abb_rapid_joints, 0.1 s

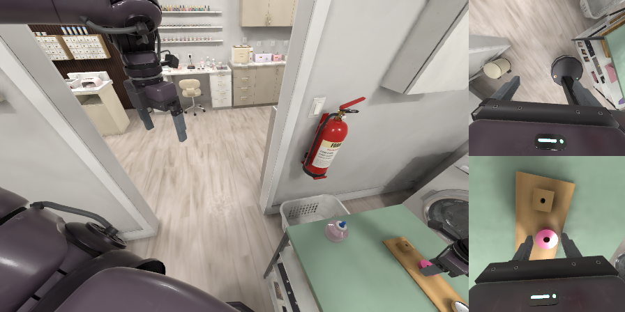R joints 84 39 -124 36 -61 26 -137, 577 -488 889, 0 0 -100, 79 -61 0, 58. L joints 8 144 10 111 -84 57 115, 357 366 1312, 0 0 -100, 0 -100 0, 110. Torso joints 814. Base. Camera 130 39 1533, 66 35 -66, 47 -88 0
T_ROB_R: MoveAbsJ [84.3,38.9,-124.3,36.4,-61.4,26.4,-136.8], vmax, fine, tool0;
T_ROB_R: g_MoveTo 57.7;
T_ROB_L: MoveAbsJ [8.5,144.4,10.1,110.7,-84.0,57.1,115.0], vmax, fine, tool0;
T_ROB_L: g_MoveTo 110.0;
Set_torso [814.4];
Set_base [0.0,0.0,0.0];

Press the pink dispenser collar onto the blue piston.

T_ROB_R: MoveAbsJ [83.6,38.6,-124.3,35.9,-60.7,26.5,-136.6], vmax, fine, tool0;
T_ROB_L: MoveAbsJ [8.6,144.3,10.1,110.8,-84.0,57.1,115.0], vmax, fine, tool0;
Set_base [0.0,0.2,0.0];
